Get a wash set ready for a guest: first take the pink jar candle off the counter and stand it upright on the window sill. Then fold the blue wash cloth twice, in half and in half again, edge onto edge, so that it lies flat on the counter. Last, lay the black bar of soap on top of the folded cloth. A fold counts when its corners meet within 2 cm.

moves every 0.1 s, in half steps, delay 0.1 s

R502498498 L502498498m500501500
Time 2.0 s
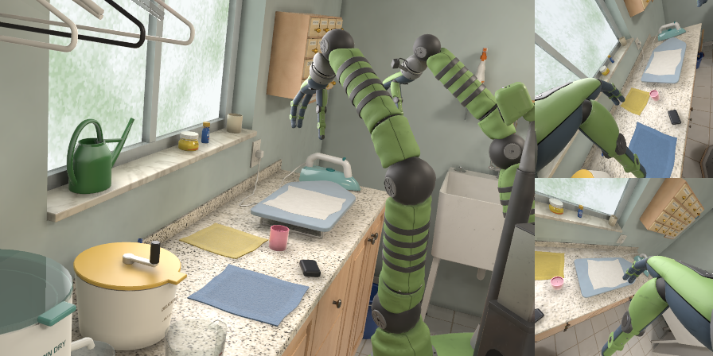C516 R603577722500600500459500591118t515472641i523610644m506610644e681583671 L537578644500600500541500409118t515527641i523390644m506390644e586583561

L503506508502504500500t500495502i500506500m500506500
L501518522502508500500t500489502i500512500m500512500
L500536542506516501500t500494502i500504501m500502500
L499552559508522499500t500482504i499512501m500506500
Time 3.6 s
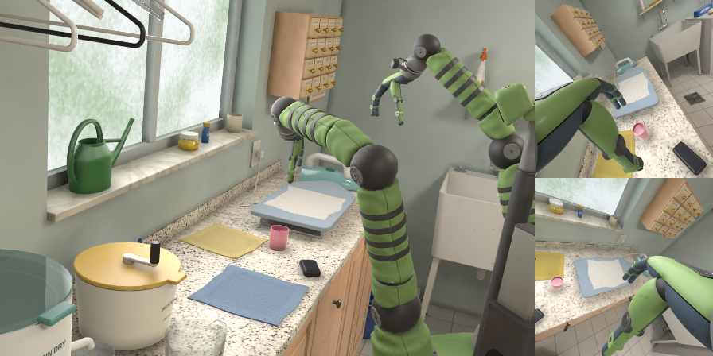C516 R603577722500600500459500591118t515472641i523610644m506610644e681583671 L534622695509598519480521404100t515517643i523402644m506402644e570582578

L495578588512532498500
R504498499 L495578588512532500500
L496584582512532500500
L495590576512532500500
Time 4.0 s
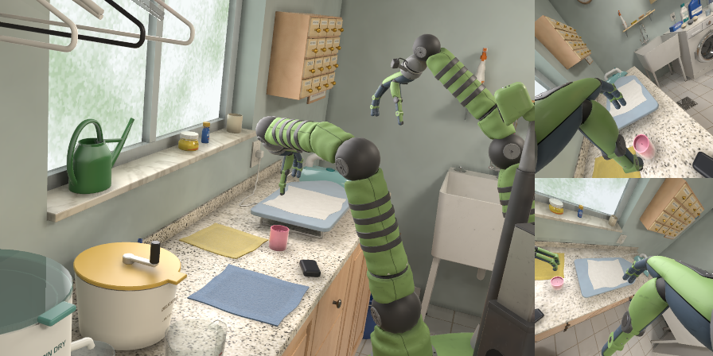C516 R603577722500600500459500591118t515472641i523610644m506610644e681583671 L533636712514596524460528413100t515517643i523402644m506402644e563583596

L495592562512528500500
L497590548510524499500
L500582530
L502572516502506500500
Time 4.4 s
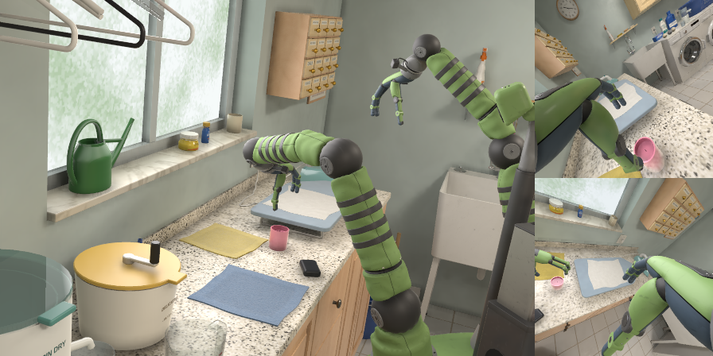C516 R603577723500600500459500591118t515472641i523610644m506610644e681583671 L532654724520594528446534423100t515517643i523402644m506402644e556588613

L503556507
L502542500
L502524498
hold
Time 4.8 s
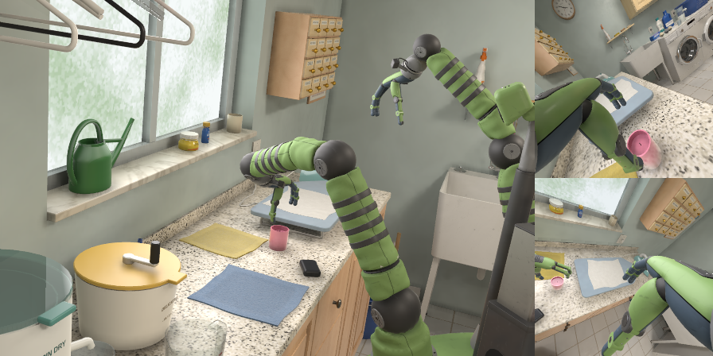C516 R603577722500600500459500591118t515472641i523610644m506610644e681583671 L532664725520594528445534424100t515517643i523402644m506402644e553590617

hold
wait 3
L504496499
hold
L504496499
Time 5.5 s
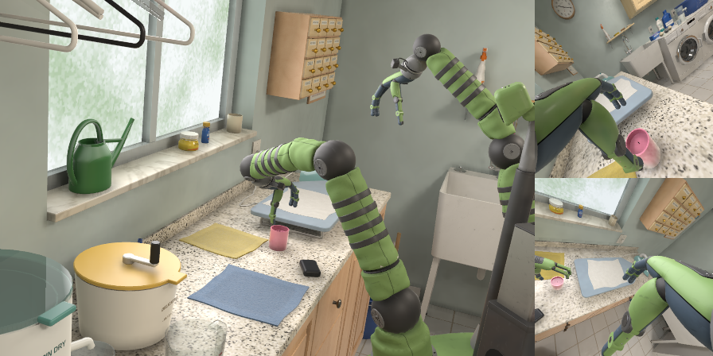C516 R603577722500600500459500591118t515472641i523610644m506610644e681583671 L532665725520594528445534424100t515517643i523402644m506402644e553591618

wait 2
L502514500t500498501i500504500m500503500
L500534502t500497502m500504500
L497558506500502500500t500495503i500502500m500501500
L497568508t500487502i500507501m500503500
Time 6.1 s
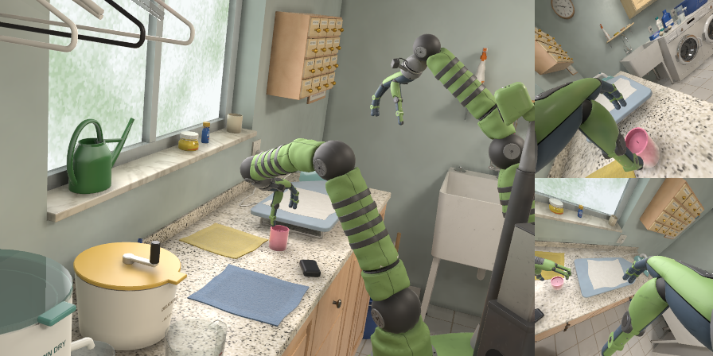C516 R603577722500600500459500591118t515472641i523610644m506610644e681583671 L532669725520594528445534424095t515515644i523405644m506405644e552592619

L497568506t500501500i500501500m500501500
L499558504t500503497i500499500
L497544504
L499530504
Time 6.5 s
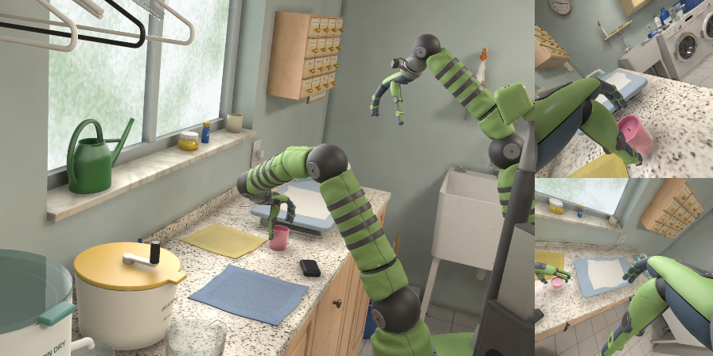C516 R603577723500600500459500591118t515472641i523610644m506610644e681583671 L531680727520594527444534424092t515514646i523407644m506406644e549595623

L500516500i500499500
L502504498
hold
hold
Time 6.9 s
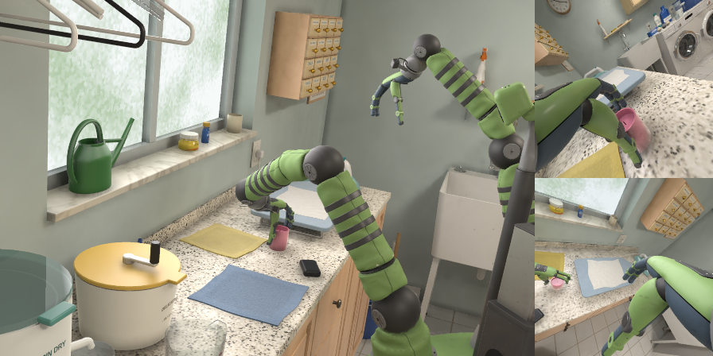C516 R603577722500600500459500591118t515472641i523610644m506610644e681583671 L531684727520594527444534424092t515513643i523406644m506406644e548596624

Lt500495501i500505500m500505500
hold
Lt500496500i500505500m500505500
Lt500498500i500505500m500505500
Lt500498500i500505500m500505500
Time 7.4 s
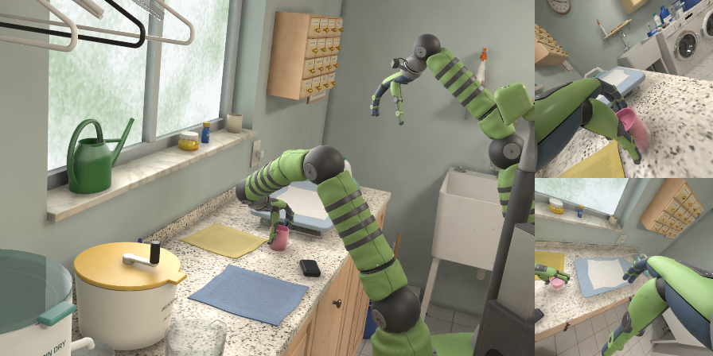C516 R603577722500600500459500591118t515472641i523610644m506610644e681583671 L531684727520594527444534424083t515508644i523411644m506411644e548596624

Lt500495501i500505500m500505500
Li500505500m500505500
Lt500495501i500505500m500505500
Lt499500500i500500499m500505500
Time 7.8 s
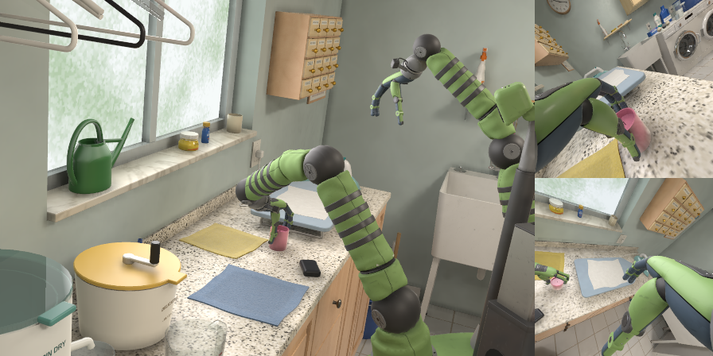C516 R603577722500600500459500591118t515472641i523610644m506610644e681583671 L531684727520594527444534424072t515504644i523417644m506417644e548596624

Li500499500m500505500
Lt500495501i500503499m500501499
Lt501486503i499510499m500503499
Lt501478504i499514498m500505498
Lt500478504i499515498m500508498
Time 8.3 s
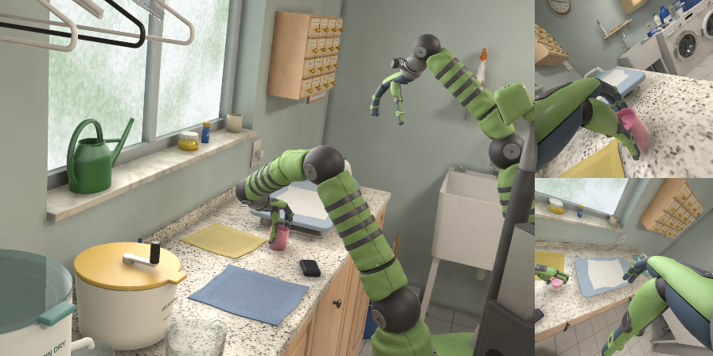C516 R603577722500600500459500591118t515472641i523610644m506610644e681583671 L531684727520594528444534424068t515502645i523418643m506420644e548596624

Li499516498m500509498
Lm500510498
Li498516497
Lt501483502
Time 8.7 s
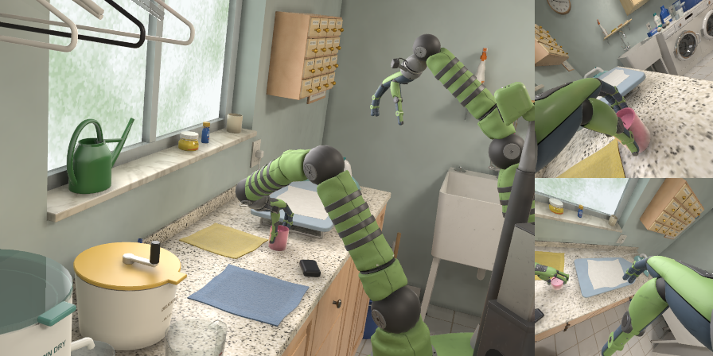C516 R603577722500600500459500591118t515472641i523610644m506610644e681583671 L531684727520594528444534424063t515497647i524419644m506420644e548596624

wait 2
R504496499 L502494500
R504488499e502490500 L502488500e499490504
R504476499e502476500 L502474500e499478504
R504462499e504460501 L504460499e500462502
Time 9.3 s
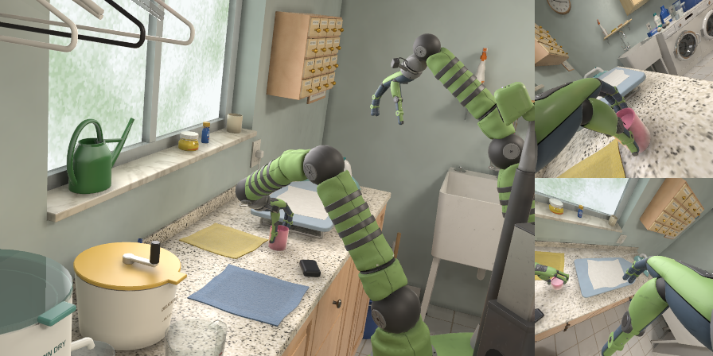C516 R603576723500600500459500591118t515472641i523610644m506610644e681583671 L531684727520594527444534424063t515497647i524419644m505420644e548596625

R504452499e498456502 L504448499e500454500
R502442498e486456502 L502438498e502448498
R502438498e479458503 L502434498e502448498
R502442498e488456502 L502438498e502450500
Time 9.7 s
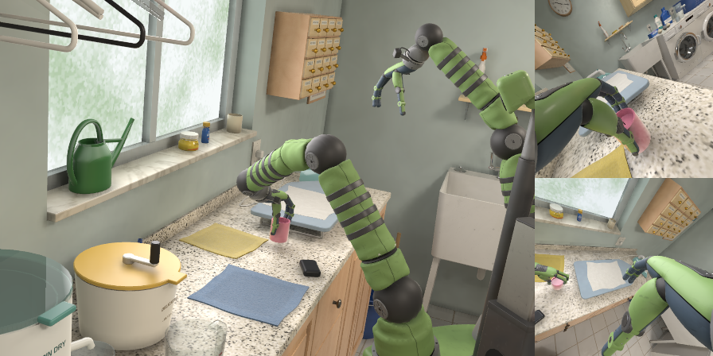C516 R603566722500600500459500591118t515472641i523610644m506610644e679573671 L531674727520594527444534424063t515497647i524419644m505420644e548585624

R504448499e496452501 L502444498e500452502
R504450499e500452500 L502448498e500452502
R504448499e498452502 L502448498e500452502
R504448499e498452502 L502446498e500452502
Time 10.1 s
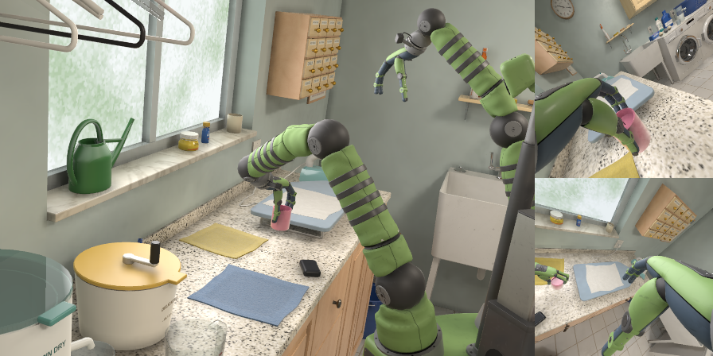C516 R603556722500600500459500591118t515472641i523610644m506610644e679564671 L531664727520594527444534424063t515497647i524419644m505420644e549576624

R504448499e498452502 L504446501t502484502e500452502
R504450499e498452500 L504446501e500452502
R504452499e502450500 L504450499e498454502
R504452499e500452502 L502448498e500452502
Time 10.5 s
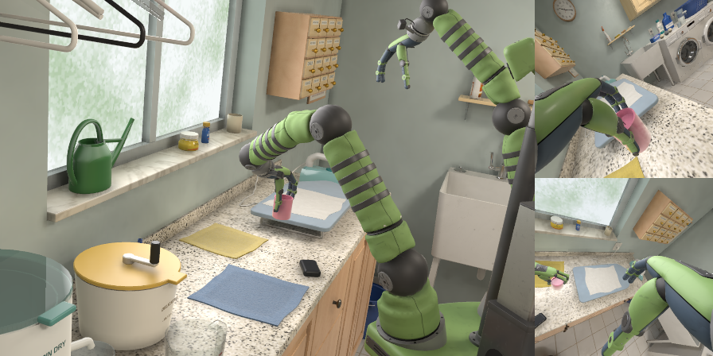C516 R603548722500600500459500591118t515472641i523610644m506610644e678558671 L531655727520594527444534424063t516498647i524419644m505420644e549569624

R504452499e502452502 L502450498e500454502
R504450499e498454502 L502448498e500454502
R504452499e502452500 L502452498e498454502
R504452499e502452500 L502450498e498454502
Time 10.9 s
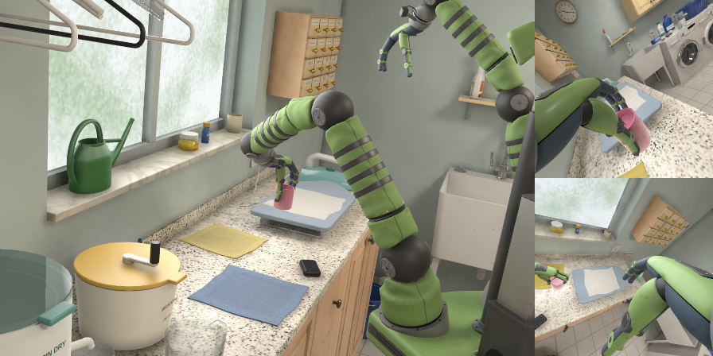C516 R603539723500600500459500591118t515472641i523610644m506610644e679549671 L531647727520594527444534424063t516498647i524419644m505420644e549560624

R504454499e504450501 L502452498e497454504
R504458499e512448502 L504456499e497456506
R504470499e516454500 L502468498e497464506
R504484499e512472502 L502482498e497480506
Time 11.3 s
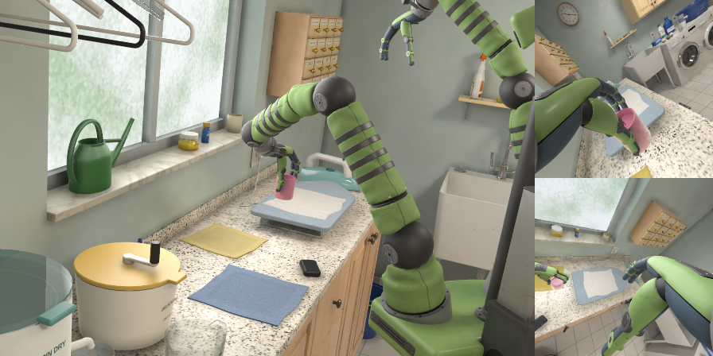C516 R603531722500600500459500591118t515472641i523610644m506610644e680539671 L531638727520594527444534424063t516498647i524419644m505420644e548551624

L502492498t500484501m501509498
hold
hold
hold
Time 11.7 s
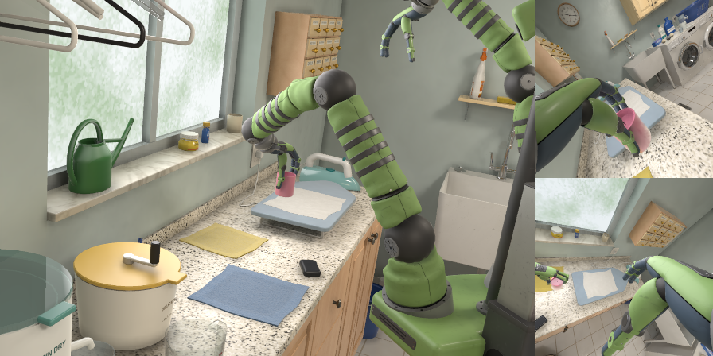C516 R603529723500600500459500591118t515472641i523610644m506610644e682536671 L531637727520594527444534424065t515499645i524419644m506420644e548548625

L486484498
L466472495
L442458493500494498500
L430448492500488498500
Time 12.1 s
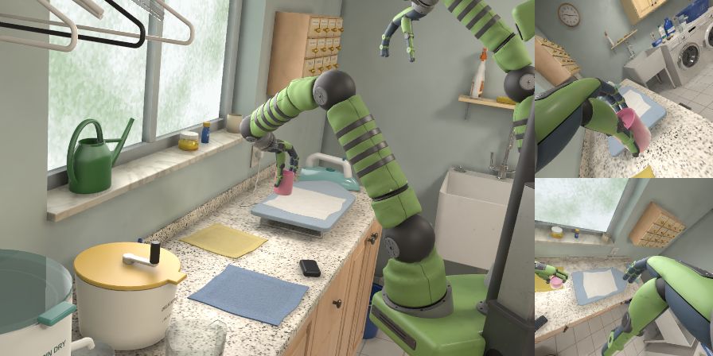C516 R603529723500600500459500591118t515472641i523610644m506610644e682536671 L527634727520594528445534424065t515499645i524419644m506420644e547549625

L422444493502476500500
L421442490502466500500
L419446490500458500500
L419446490500456500500
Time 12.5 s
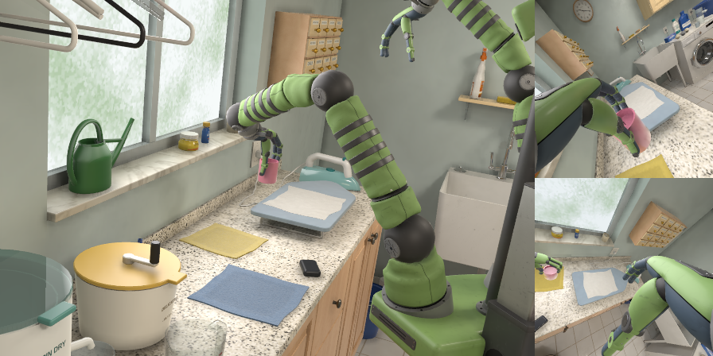C516 R603529723500600500459500591118t515472641i523610644m506610644e682536671 L514626726517594530455535418065t515499645i524419644m506420644e547549622

L419450490500456502500
L417452490500456502500
L414456491500456502500
L414460491500456500500
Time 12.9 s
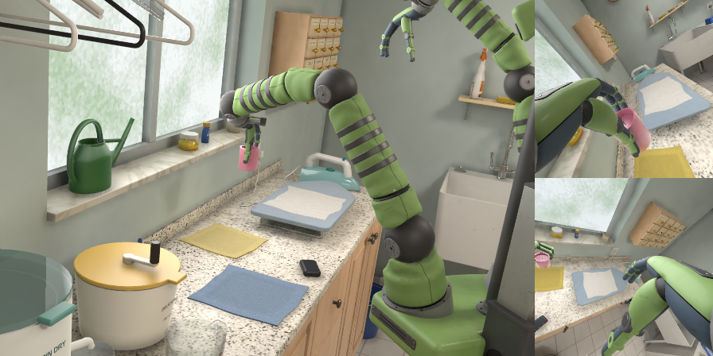C516 R603529723500600500459500591118t515472641i523610644m506610644e682536671 L497617725508594533480534408065t515499645i524419644m506420644e548546619

R504498499 L412464491502456500500
L412468491502456500500
L410474491500456502500
L410476493500456502500e500508528
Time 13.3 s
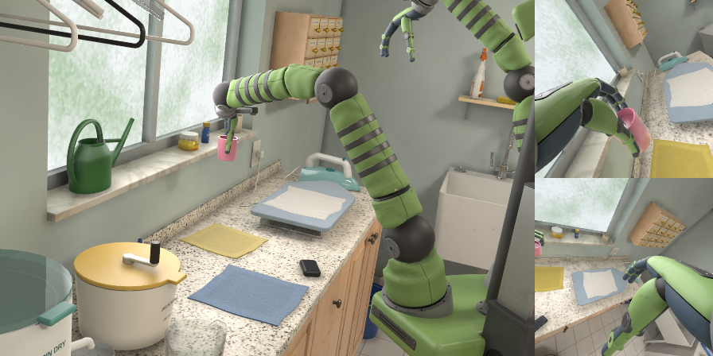C516 R603529723500600500459500591118t515472641i523610644m506610644e682536671 L480611724499594535507535406065t515499645i524419644m506420644e548547619

L410480493500456502500
L408482492500456502500
L408486492500456502500
L406488492500456502500
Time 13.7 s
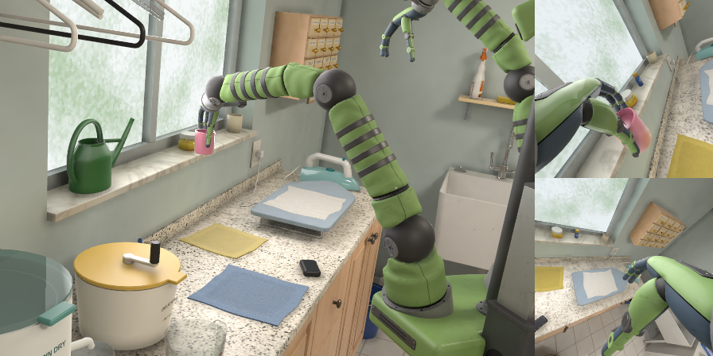C516 R603529723500600500459500591118t515472641i523610644m506610644e682536671 L462608723489594532532534412065t515499645i524419644m506420644e548548624

L408492492500456500500
L408498492500460500500
L410508493502472502500
L414520491500484502500
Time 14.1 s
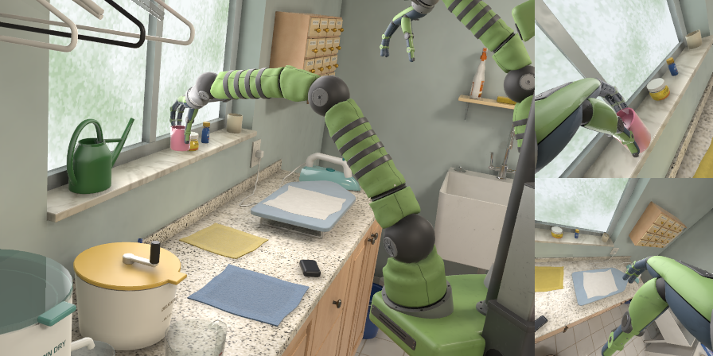C516 R603529723500600500459500591118t515472641i523610644m506610644e682536671 L441607721481594527557533425065t515499645i524419644m506420644e544557636

L434536492t501484503i498515498
L460546494500498502500
L486542498
L498530498
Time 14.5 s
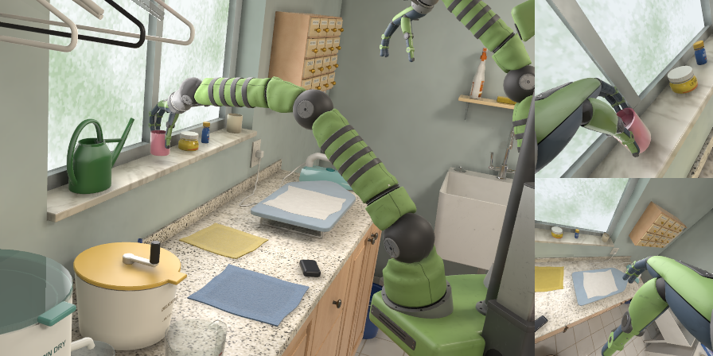C516 R603529723500600500459500591118t515472641i523610644m506610644e682536671 L430614721479594526561533428064t515499646i524420644m506420644e538564639

L504514499
hold
L502496498
hold
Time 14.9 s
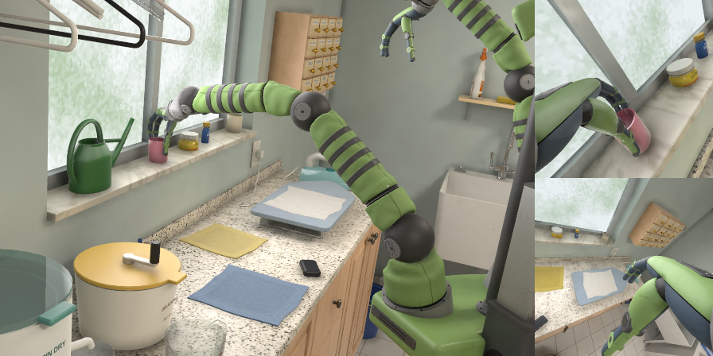C516 R603529723500600500459500591118t515472641i523610644m506610644e682536671 L429618721479594527560534428064t515499646i524420644m506420644e537565639

hold
L504496499
L504500499
L504502499
L504506499
L504510499
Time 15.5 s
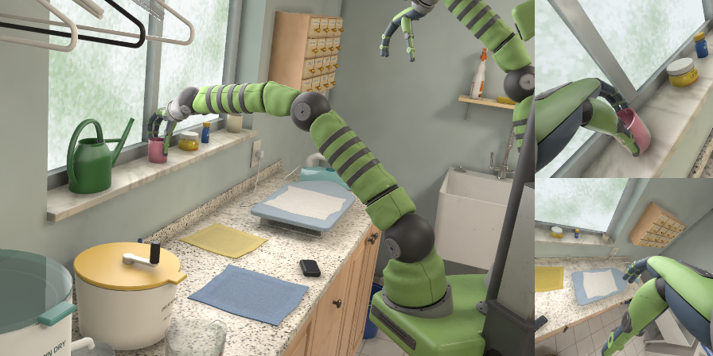C516 R603529722500600500459500591118t515472641i523610644m506610644e682536671 L429618721478594527560534428064t515499646i524420644m506420644e537565639

L502496498m500508499
hold
hold
hold
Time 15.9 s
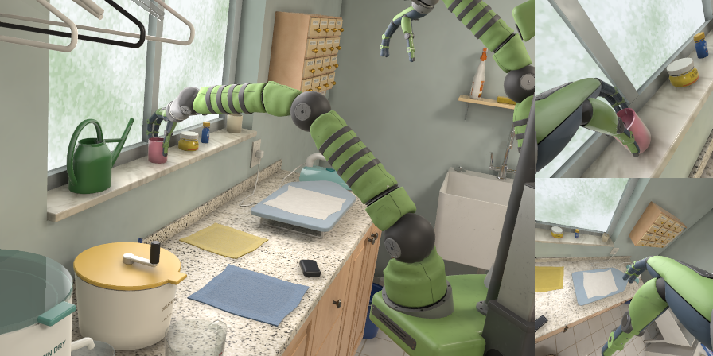C516 R603529723500600500459500591118t515472641i523610644m506610644e681536671 L429618721478594527560534428064t516499646i523420644m506421645e536565638

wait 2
Rt500502501i500498500m500498500 L504498501t500487501i498512498m501506498
Rt500507502i500492500m500492500 Lt500495501i499504500m500502500
Rt500511502i500488500m500488500 Lt500500501i500499500m500499500
Rt500510502i500488500m500488500 Lt500500501i500499500m500499500
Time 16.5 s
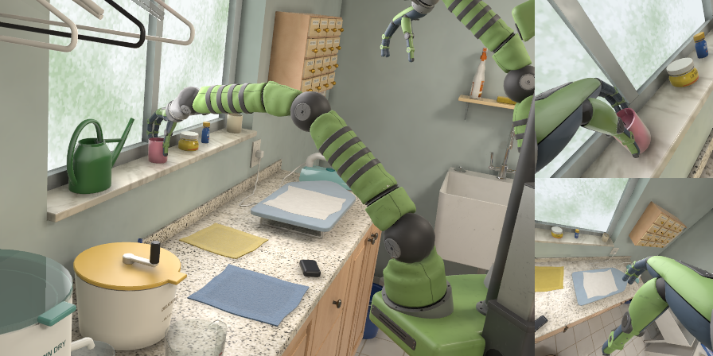C516 R603529723500600500459500591112t515478643i523604644m506605644e682536671 L429618721479594527560534428066t515500646i523419645m506420645e537565638

Rt500508502i500488500m500488500 Lt500501500i500499500m500498500
Rt500510500i500488500m500488500 Lt500502499i500498500m500498500
Ri500488500m500488500 Lt500505499i500494500m500494500
Rt500505499i500488500m500488500 Lt500511498i500489499m500488499
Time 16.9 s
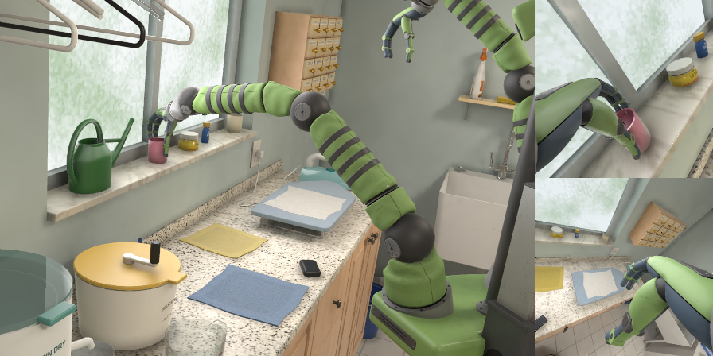C516 R603529723500600500459500591083t515490645i523588644m506588644e682536671 L429618721479594527560534428071t515503645i523416645m506417645e537565639

Rt500505498i500489500m500488500 Lt500512499
Rt500509500i500495500m500495500 Lt500506498
Rt500509501i500496500m500496500 Lt500500498
Rt500511502
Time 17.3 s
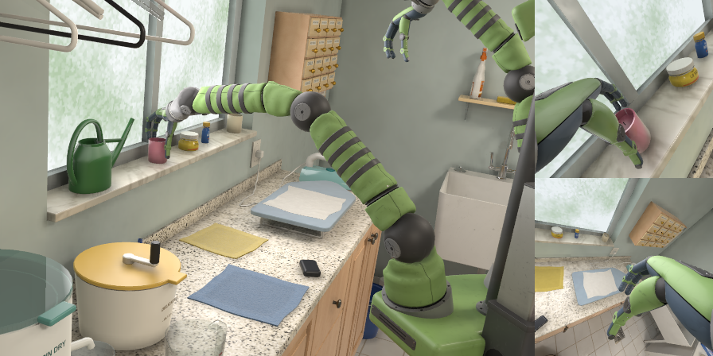C516 R603529723500600500459500591065t515497645i523576644m506577644e682536671 L429619721479594527560534428093t515514644i523406644m506406644e537565639

Rt500502501i500497500
Rt500511502i499491498m500495499
Rt500503500i500501500m500499500
Ri500503500m500501500
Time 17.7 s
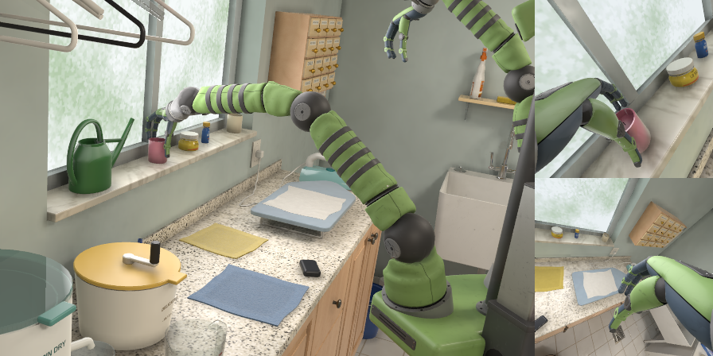C516 R603529723500600500459500591049t515507647i523569643m506572643e682536671 L429618721479594527560534428091t515512642i523406644m506406644e537565639

Rt500499499
L504488499
L504478499
L505460497
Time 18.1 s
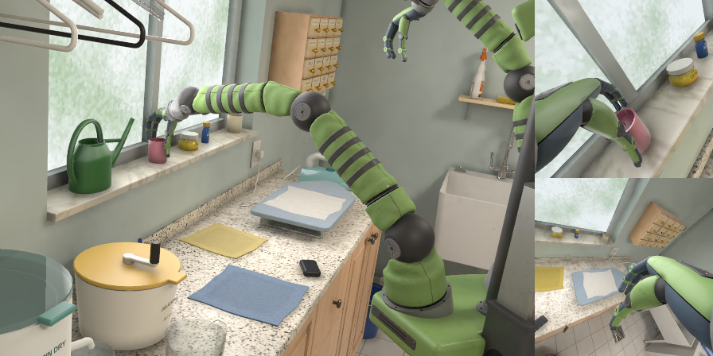C516 R603529723500600500459500591052t515507646i523574643m506574644e682536671 L429618721479594527560534428091t515512642i523406644m506406644e537565639

L507444497
L517426492
L532418491
L551432481
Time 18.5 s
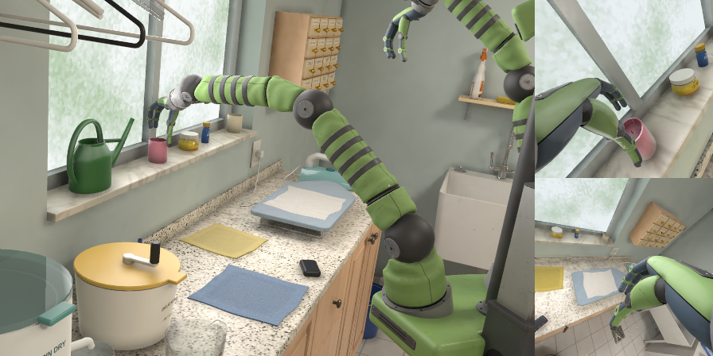C516 R603529723500600500459500591051t515508646i523574643m506574644e682536671 L431608720479594527560534428091t515512642i523406644m506406644e538564638

L568460476
L573482472
L566492475
L545496484
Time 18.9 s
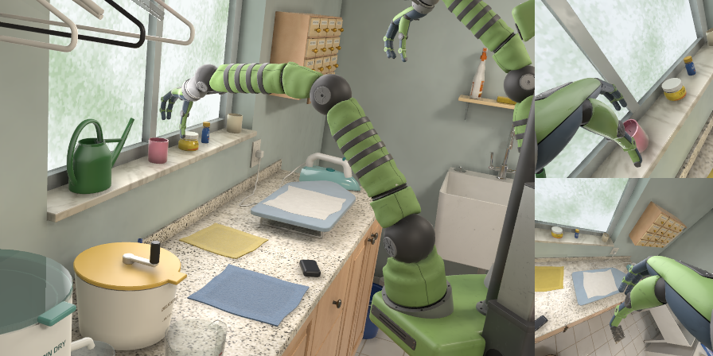C516 R603529722500600500459500591051t515508646i523574643m506574644e682536671 L442601716478594527560535428091t515512642i523406644m506406644e547552632

hold
hold
hold
hold
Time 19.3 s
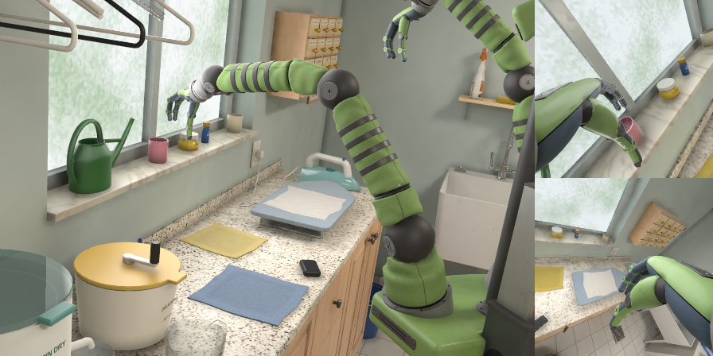C516 R603529723500600500459500591051t515508646i523574643m506574644e681536671 L445601714479594527560534428091t515512642i523406644m506406644e551548628

L504496499
hold
R507498497
R508498497 L504494499
R508496497
hold
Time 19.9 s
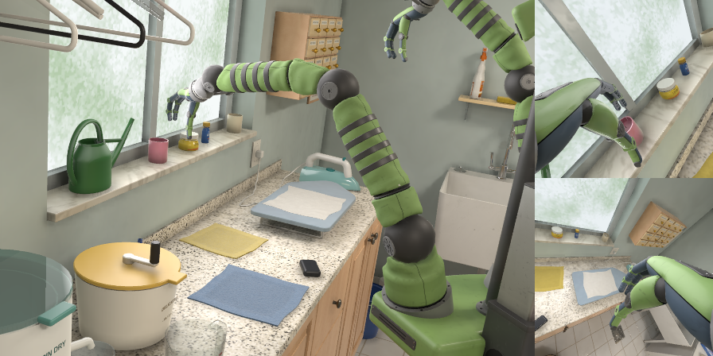C516 R604529722500600500459500591051t515508646i523574643m506574644e682535671 L446600714479594527560534428091t515512642i523406644m506406644e551548628

hold
L504498501
hold
R503504496500498500500 L506498499500502500500t500496501i500504500m500503500
R496520487500490500500 L519498493498506500500t500490502i500509500m500509500
